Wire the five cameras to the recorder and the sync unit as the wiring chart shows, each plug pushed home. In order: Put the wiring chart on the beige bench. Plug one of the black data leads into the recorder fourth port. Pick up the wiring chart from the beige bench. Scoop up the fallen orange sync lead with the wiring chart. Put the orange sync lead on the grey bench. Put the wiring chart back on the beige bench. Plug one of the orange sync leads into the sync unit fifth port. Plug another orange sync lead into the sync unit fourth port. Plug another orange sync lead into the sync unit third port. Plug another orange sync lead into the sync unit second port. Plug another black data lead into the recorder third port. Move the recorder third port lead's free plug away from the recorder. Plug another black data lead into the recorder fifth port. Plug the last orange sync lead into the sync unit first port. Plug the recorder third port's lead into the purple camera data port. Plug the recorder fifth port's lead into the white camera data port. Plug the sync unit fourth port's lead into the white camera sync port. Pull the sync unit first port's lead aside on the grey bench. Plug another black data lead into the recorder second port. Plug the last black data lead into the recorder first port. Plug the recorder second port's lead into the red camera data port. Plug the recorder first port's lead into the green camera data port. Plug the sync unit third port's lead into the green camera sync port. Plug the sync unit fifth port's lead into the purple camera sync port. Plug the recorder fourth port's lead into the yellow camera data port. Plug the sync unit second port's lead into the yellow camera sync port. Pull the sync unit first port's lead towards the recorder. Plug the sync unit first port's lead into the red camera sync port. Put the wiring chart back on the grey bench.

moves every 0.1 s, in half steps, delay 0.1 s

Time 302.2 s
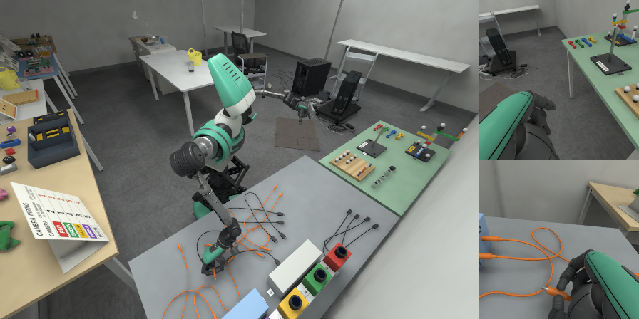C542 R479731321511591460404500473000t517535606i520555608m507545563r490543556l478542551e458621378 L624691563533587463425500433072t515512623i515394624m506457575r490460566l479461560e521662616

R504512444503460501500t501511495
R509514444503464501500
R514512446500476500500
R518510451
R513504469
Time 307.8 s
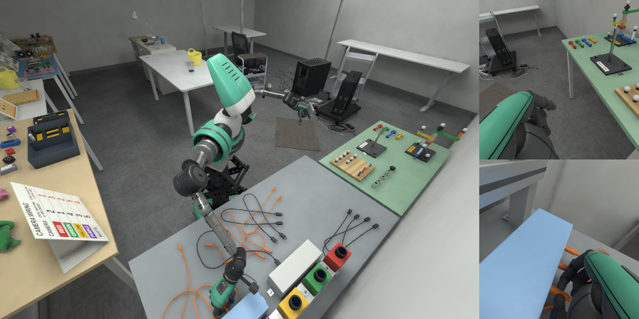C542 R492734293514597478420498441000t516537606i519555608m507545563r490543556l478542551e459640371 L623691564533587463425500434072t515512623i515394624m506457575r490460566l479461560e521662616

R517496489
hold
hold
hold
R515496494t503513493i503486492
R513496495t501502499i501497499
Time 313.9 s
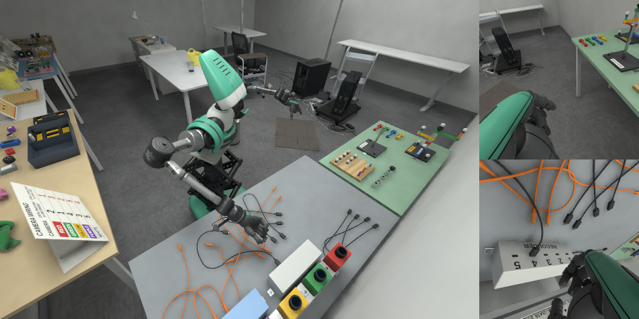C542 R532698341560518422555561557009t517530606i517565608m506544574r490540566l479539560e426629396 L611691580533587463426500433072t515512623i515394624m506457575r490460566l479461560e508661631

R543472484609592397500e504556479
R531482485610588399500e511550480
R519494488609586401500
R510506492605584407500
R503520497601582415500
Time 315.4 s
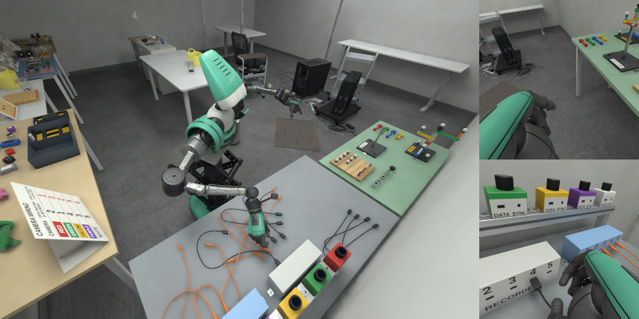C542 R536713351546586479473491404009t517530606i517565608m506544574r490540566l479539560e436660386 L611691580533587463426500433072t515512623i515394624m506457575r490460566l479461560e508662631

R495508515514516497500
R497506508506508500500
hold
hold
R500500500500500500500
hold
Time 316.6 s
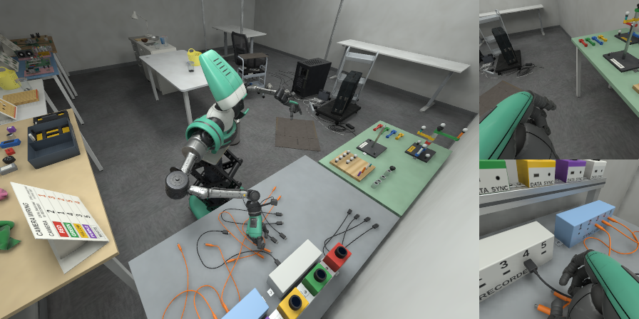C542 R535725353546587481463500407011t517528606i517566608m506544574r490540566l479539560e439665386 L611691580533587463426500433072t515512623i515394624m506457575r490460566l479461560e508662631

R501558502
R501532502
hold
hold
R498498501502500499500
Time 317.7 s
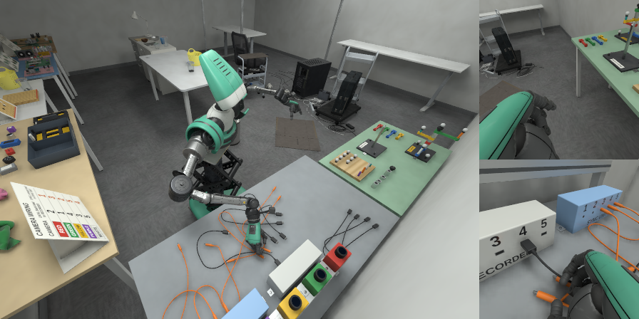C542 R535738353547587482463501407012t517528606i517566608m506544574r490540566l479539560e441670386 L611691580533587463426500433072t515512623i515394624m506457575r490460566l479461560e508662631

R509508496
R509506496498502501500
R509508496498502501500
R507508497
R505508496
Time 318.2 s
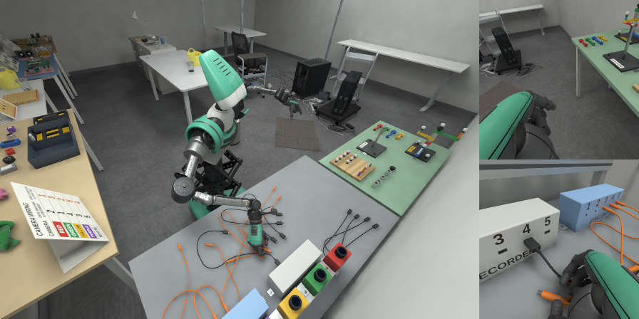C542 R537740353546587481461500408012t517528606i517566608m506544574r490540566l479539560e444673386 L611691580533587463426500433072t515512623i515394624m506457575r490460566l479461560e508662631

R506510498
R506512498
R504512498
R502512499
R500512500
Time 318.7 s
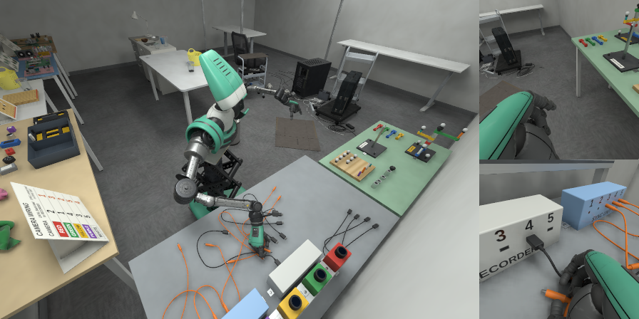C542 R538742352546587480461500408011t517528606i518566608m506544574r490540566l479539560e445676386 L611691580533587463426500433072t515512623i515394624m506457575r490460566l479461560e508662631

R498514501i499500499
R500498500r500500501
hold
hold
hold
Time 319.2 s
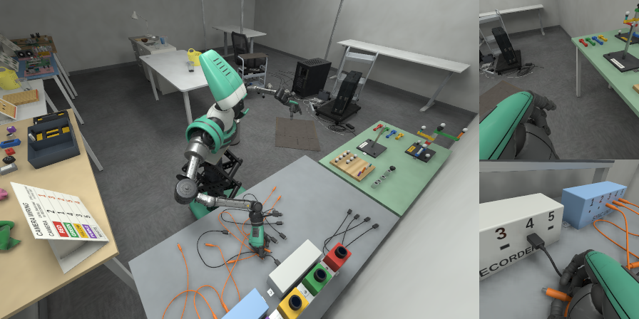C542 R539743352545587480461499408011t517528606i517566607m506544574r490540566l479539560e446676386 L611691580533587463426500433072t515512623i515394624m506457575r490460566l479461560e508662631

hold
Ri499501501r499500500
R497500499
R495500493
R496500491
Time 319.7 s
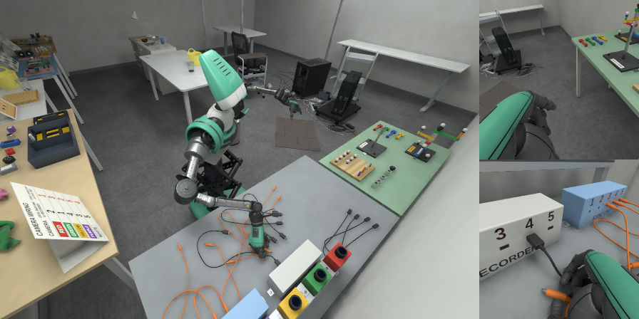C542 R538743352546587480461500408012t517528606i517567608m506544574r490540566l479539560e445676386 L611691580533587463426500433072t515512623i515394624m506457575r490460566l479461560e508662631

R495500489
R495500489
R496502491
R498506496i500499500
R500510500
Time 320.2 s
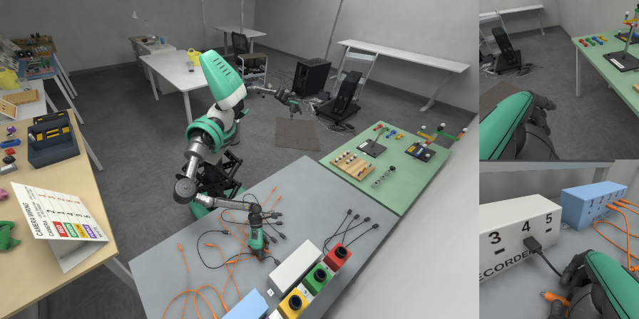C542 R537743349546587480461500408012t517528606i517567608m506544574r490540566l479539560e445675386 L611691580533587463426500433072t515512623i515394624m506457575r490460566l479461560e508662631

R498512501r501500500
R498512501
R500500500
Rr500501500
hold
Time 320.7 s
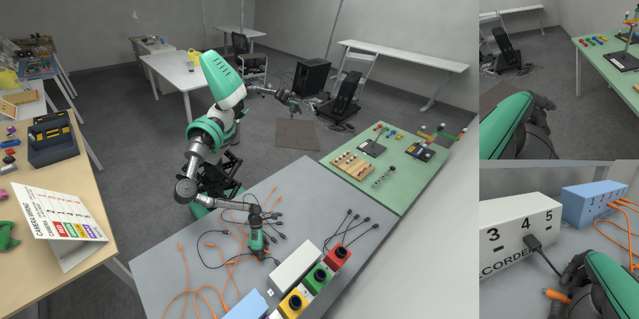C542 R537744349546587480461499408011t517528606i517566608m506544574r490540566l479539560e445676386 L611691580533587463426500433072t515512623i515394624m506457575r490460566l479461560e508662631

hold
hold
hold
Rt501501500i500499500
R497500499t501505500i501495500
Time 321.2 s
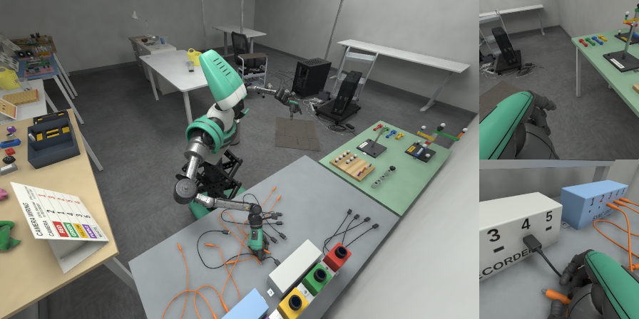C542 R537744349546587480461500408011t517528606i517566608m506544574r490540566l479539560e445676386 L611691580533587463426500433072t515512623i515394624m506457575r490460566l479461560e508662631

Rt500505500
Rt500504500i501495500
Ri500495500
Rt500501500i500495500
Rt500502500i500495500
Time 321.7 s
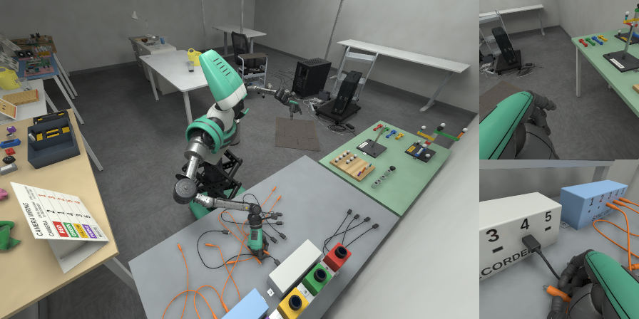C542 R537744349546587480461500408004t518533606i518560608m506544574r490540566l479539560e445676386 L611691580533587463426500433072t515512623i515394624m506457575r490460566l479461560e508662631

Rt500503500i501495500
Rt500503500i501495500
R500502500t500501499i500498499
Rt501504498i501495497m500500498r500500498l500501498
Rt501507496i501492495m500500497r500500497l501500497
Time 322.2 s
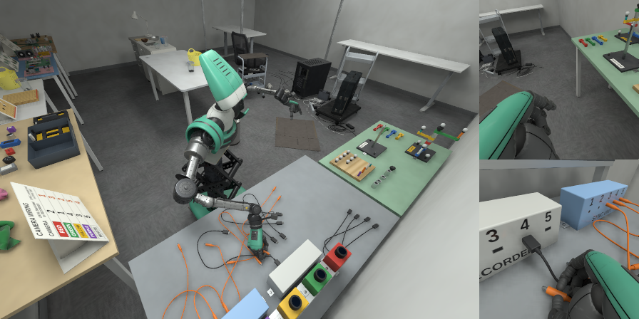C542 R537744349546587480461500408000t518535607i519556609m506544574r490540566l479539560e445676386 L611691580533587463426500433072t515512623i515394624m506457575r490460566l479461560e508662631

R500504500m500500497l501500497
Rm500500497r500500497l501500497
Rm500500497r500500497
Rm500500497l500500498
Rm500500497r500500497l500500498
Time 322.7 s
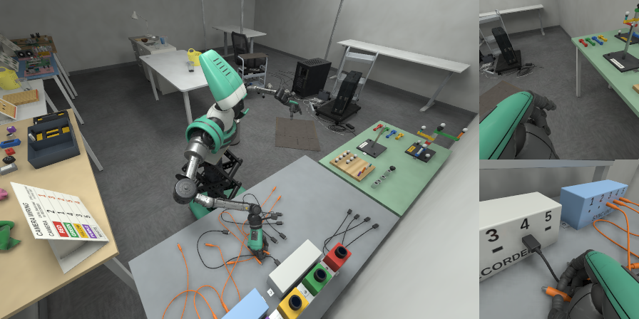C542 R537744349546587480461500408000t518535606i519555608m506544569r490540561l479539555e445676386 L611691580533587463426500433072t515512623i515394624m506457575r490460566l479461560e508662631

hold
Rm500500497r500501497l500501498
hold
R500504500m500500497l500501498
Rm500501498r499501498
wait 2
R500488500t501509496i502491495r500502499l500501499
R501476502t501511495i502490494
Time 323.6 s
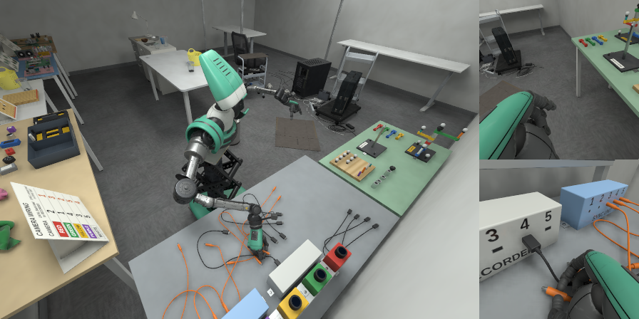C542 R537744349546587480461500408000t518535606i519555608m506545563r490542556l478541552e445676386 L611691580533587463426500433072t515512623i515394624m506457575r490460566l479461560e508662631

R502458499t501509496i502491495
R500446500t500506497i501494497m500500499
R500434500i501495497
R500430500
R501436497t501505498
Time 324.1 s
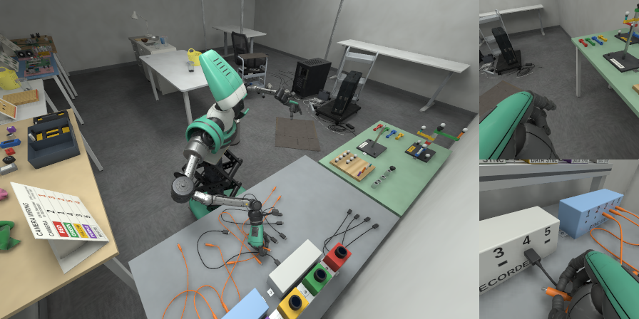C542 R537734349546587480461500408000t517535606i519555608m506545563r490543556l478542551e443671386 L611691580533587463426500433072t515512623i515394624m506457575r490460566l479461560e508662631

R500450500
R500470500
hold
hold
hold
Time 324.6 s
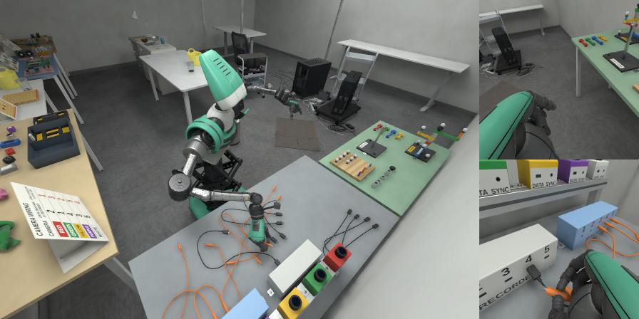C542 R537724349546587480461500408000t517535607i519555608m506545562r490543556l478542551e441667385 L611691580533587463426500433072t515512623i515394624m506457575r490460566l479461560e508662631

hold
R480500489500508500500
R460502476501514502500
R434504467502522504500
R418508463504526505500
R404512462504530505500
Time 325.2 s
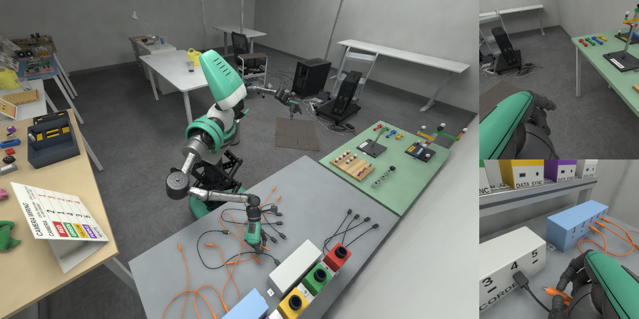C542 R530724345543587477454500411000t517535607i519555608m506545562r490543556l478542551e438664386 L611691580533587463426500433072t515512623i515394624m506457575r490460566l479461560e508662631

R400514457502530506500
R399516455502530506500
R400518452504532505500
R405522444504534505500
R416522433504534505500
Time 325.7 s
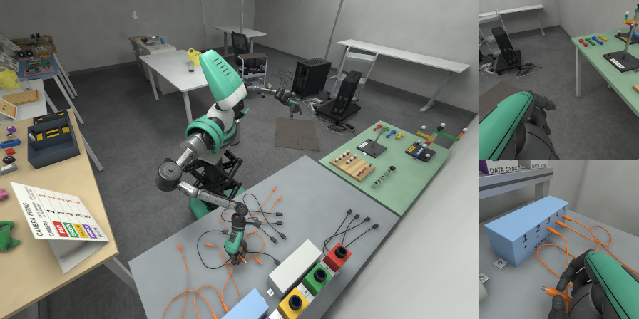C542 R505728334533589470432500426000t517535607i519555608m506545562r490543556l478542551e431653388 L611691580533587463426500433072t515512623i515394624m506457575r490460566l479461560e508662631

R438524424504532505500t500507497i501494497
R462522423506530504500i501493496
R487518432503520503500t501508496i502492496
R503512445501510502500t501509495i502491495
R508504466t501510494i502490494
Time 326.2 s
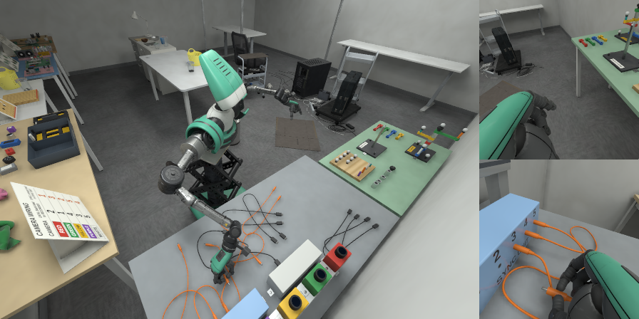C542 R491734316522592467416501446000t517535607i519555608m506545562r490543556l478542551e434659387 L611691580533587463426500433072t515512623i515394624m506457575r490460566l479461560e508662631

Rt501511494
Rt501510495
Rt501506497i501493496
Rt501505498i501494497
R508498492t501507497i501493496
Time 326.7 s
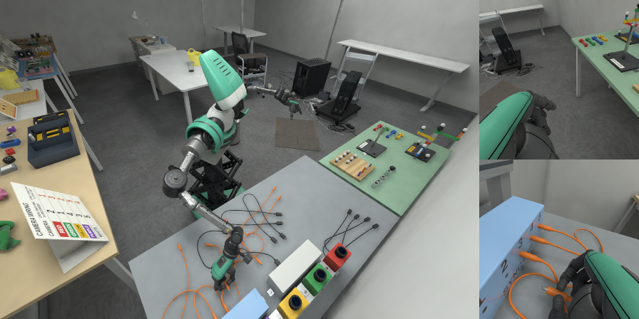C542 R492734312521592466415500447000t517535606i519555609m506545562r490543556l478542551e437662386 L611691580533587463426500433072t515512623i515394624m506457575r490460566l479461560e508662631

R521496476t501508496
R529494464500498500500i502492495
R532494461
R527494465500498500500t501510495i502490494
R521498472t502511494i502489493
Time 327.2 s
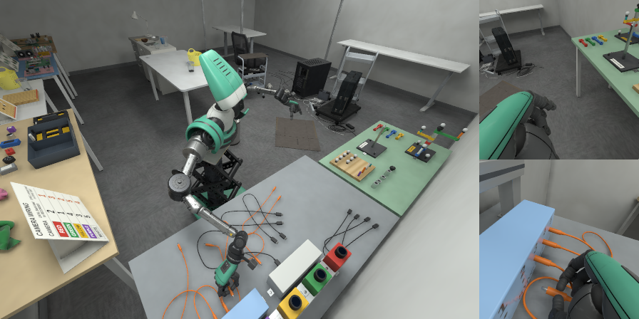C542 R497734306522592466416500446000t517535606i519555609m506545562r490543556l478542551e442669386 L611691580533587463426500433072t515512623i515394624m506457575r490460566l479461560e508662631

R512498482i502490494
Rt501508496i502492495
hold
hold
R500500500t502508496
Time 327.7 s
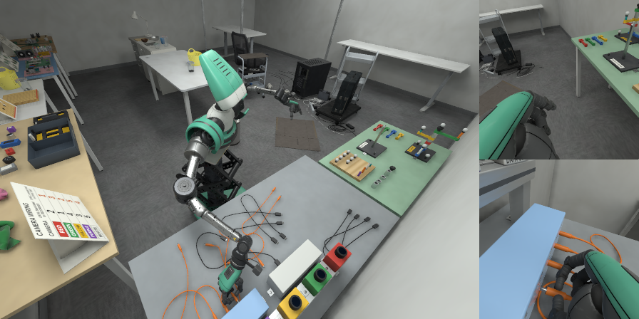C542 R500733302522592467416500446000t517535606i521555609m506545562r490543556l478542551e446672385 L611691580533587463426500433072t515512623i515394624m506457575r490460566l479461560e508662631

R500500500503502501500
R500500500505506502500
R499498498506508504500
R500498500506506504500
R498500501503504503500
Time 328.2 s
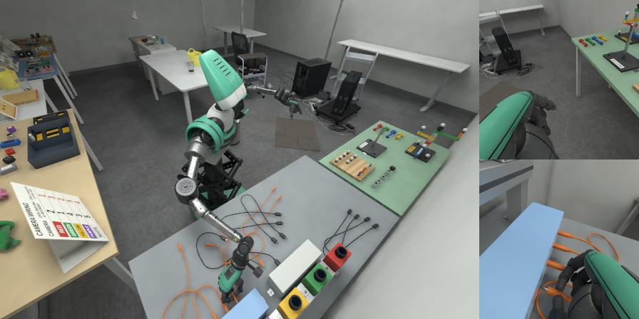C542 R500733302520593468414501449000t517535607i520555609m506545562r490543556l478542551e448674385 L611691580533587463426500433072t515512623i515394624m506457575r490460566l479461560e508662631

hold
R500500500
hold
hold
R502498499501500502500
R504498498503500501500
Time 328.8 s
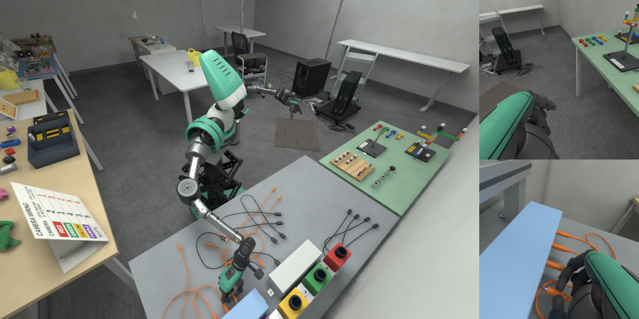C542 R499733302518594470413500450000t517535607i520555609m506545562r490543556l478542551e450674385 L611691580533587463426500433072t515512623i515394624m506457575r490460566l479461560e508662631

R506498498
R503498497
R503500497
R503500497
R505500496
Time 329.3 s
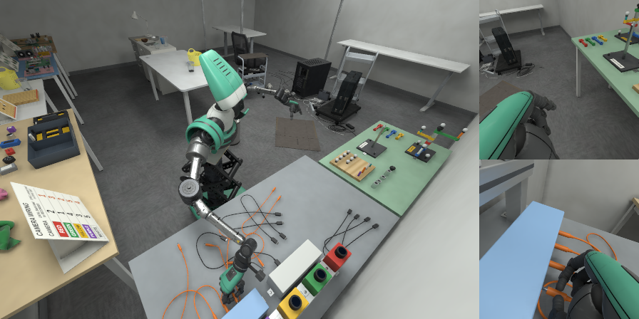C542 R500733302517594471413500450000t517535607i520555609m506545562r490543556l478542551e452675385 L611691580533587463426500433072t515512623i515394624m506457575r490460566l479461560e508662631

R504498494
Rt503510495i501491494
Rt503512494i501489493
Rt503513493i502488492
Rt503515492i501486491
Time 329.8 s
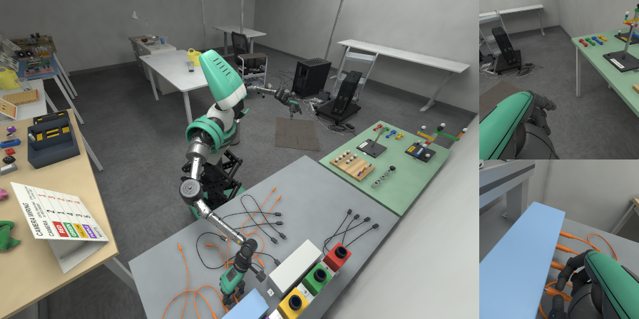C542 R500733301517594471413500450000t517535607i522555609m506545562r490543556l478542551e453676386 L611691580533587463426500433072t515512623i515394624m506457575r490460566l479461560e508662631

Rt503516491i500485489
Rt505521486i505480485
R502500499t505522485i505479484
R504502498t505523485
R507502495
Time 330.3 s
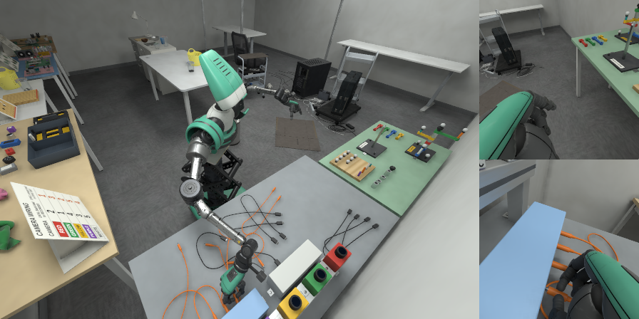C542 R501733301517594471413500450000t517536606i519555609m506545562r490543556l478542551e453676386 L611691580533587463426500433072t515512623i515394624m506457575r490460566l479461560e508662631

R508500492
R511498489
R510498487
R512498488500498500500
R514498488
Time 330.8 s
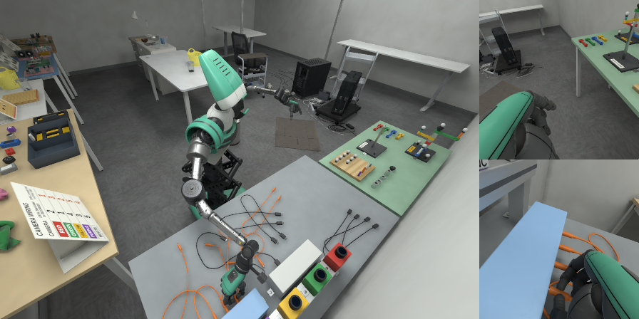C542 R502734300517594471413500451000t516537606i518555609m506545562r490543556l478542551e455677386 L611691580533587463426500433072t515512623i515394624m506457575r490460566l479461560e509662631

R516500487
R518500486t505521486
hold
hold
hold
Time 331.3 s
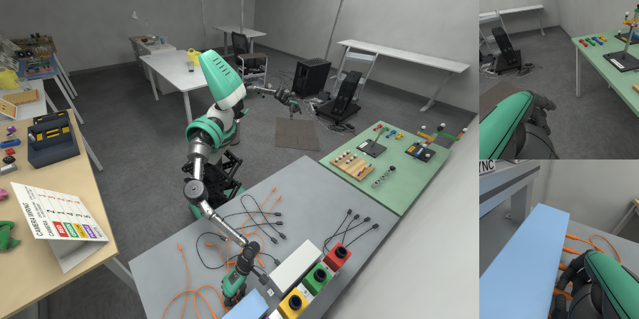C542 R502733299516594471413500450000t514537606i518556609m506545562r490543556l478542551e457677386 L611691580533587463426500433072t515512623i515394624m506457575r490460566l479461560e509662631

R511500495t505517490i504481487
R512500497t502507497i502492496
R509500501t500499500i500500501
R508500503t500498500i500501500
R504500505t500497500i499501499
R501496508t500496500i500501499e492490497
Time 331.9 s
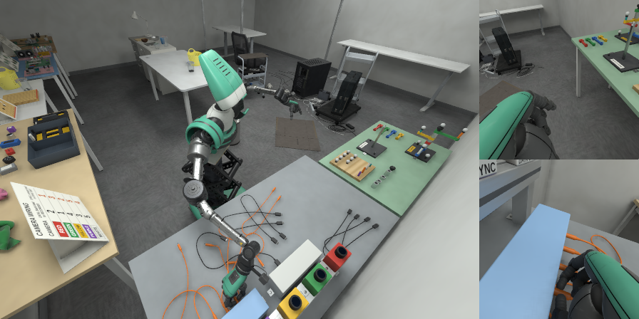C542 R503733299517594471414500450000t514537606i518558611m506545562r490543556l478542551e457677386 L611691580533587463426500433072t515512623i515394624m506457575r490460566l479461560e508662631

R496482512t500495500i499504498m500500501r500499501l500500501
R492466516t502494502i500506498m500499506r500498504l500499504
R483448522t503496501i500505497m500500507r500499503l501497504
R476436527i500502499m500500506r500498506l500499504
R469422534m500500506r500500504l500500502
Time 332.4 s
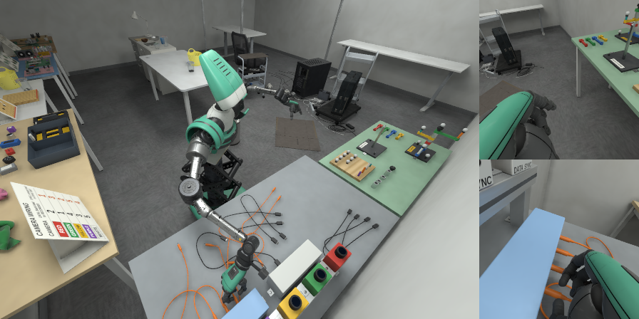C542 R502727302517594471414500449010t516530607i518565608m506544567r490542559l478540554e451673385 L611691580533587463426500433072t515512623i515394624m506457575r490460566l479461560e508662631

R464412543i500498500m500499505r500500504l500500502
R459408552r500500503
R455414558r500500502l501500502
R455434558m500500501r500500502
R457456554r500500502l500500502
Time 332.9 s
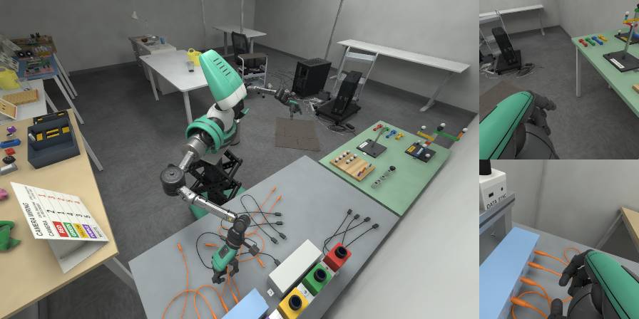C542 R493707313517594470414500449009t517529607i518564608m506543574r490541564l478539557e435656387 L611691580533587463426500433072t515512623i515394624m506457575r490460566l479461560e508662631

R471478536r500499501
hold
Rl501500501
hold
hold
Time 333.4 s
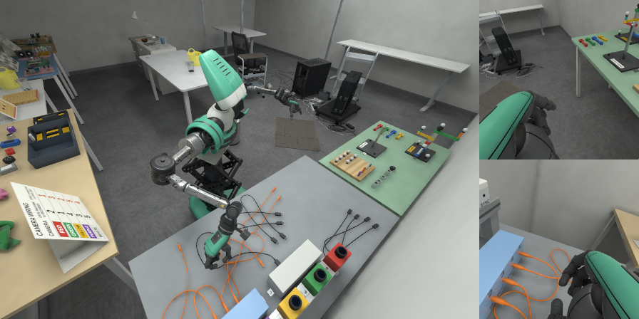C542 R487701321517594471414500449009t517529607i518564608m506543574r490540566l478539559e427647390 L611691580533587463426500433072t515512623i515394624m506457575r490460566l479461560e508662631

B502502498
B507508493
B516517486
B525527478
B533535471
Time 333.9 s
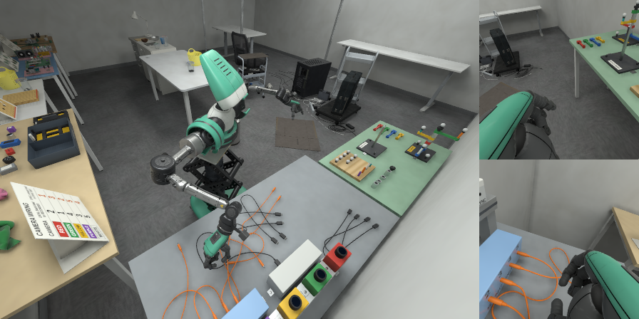C542 R486701322517594471413501451009t517529607i518564608m506543574r490540566l479539559e429647393 L615690579533587463425501434072t515512623i515394624m506457575r490460566l479461560e514662632

B539541465
B543544462
B545547460
B546547459
B545546460
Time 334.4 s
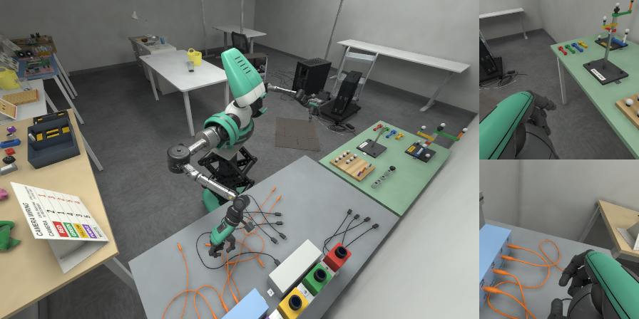C542 R490701331513594469408500462009t517529607i518564608m506543574r490540566l479539559e440647408 L649691571528587459417500444072t515512623i515394624m506457575r490460566l479461560e554662636

B541542464
B534537469
B527529475
B519520483
B510511491
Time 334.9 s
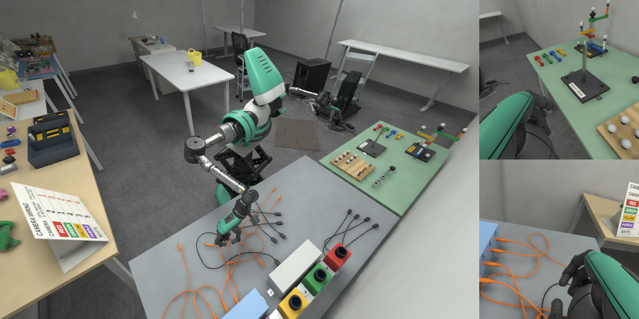C542 R494701340509594467404500473009t517529607i518564608m506543574r490540566l479539559e454647422 L680691560523587456411499454072t515512623i515394624m506457575r490460566l479461560e593662635

hold
hold
hold
hold
hold
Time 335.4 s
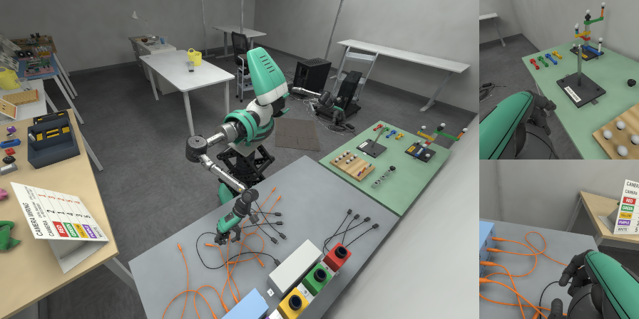C542 R494701341509594467403500474009t517529607i518564608m506543574r490540566l479539559e455647424 L683690558522587456411500455072t515512623i515394624m506457575r490460566l479461560e598662635

R529504515497492500500t500496500i499504500
R558510529496484498500t500495500i499505500
R583522542493476498500
R591532546492472496500
R597544549492470496500
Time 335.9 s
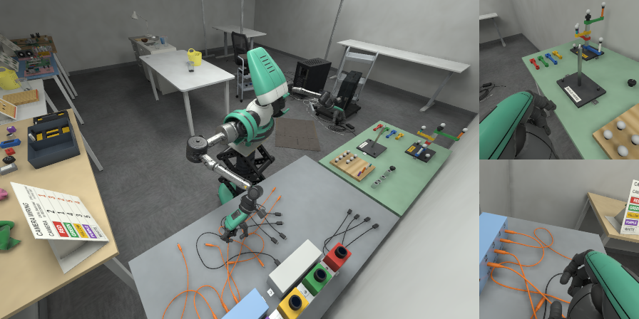C542 R504703346512593466406500466016t517525607i517569608m506543574r490540566l479539559e456647424 L684691558522587456411500455072t515512623i515394624m506457575r490460566l479461560e598662635

R594552546492470496500
R590560544494472495500
R587564544494472495500
R583568542492472493500
R579572540492472493500
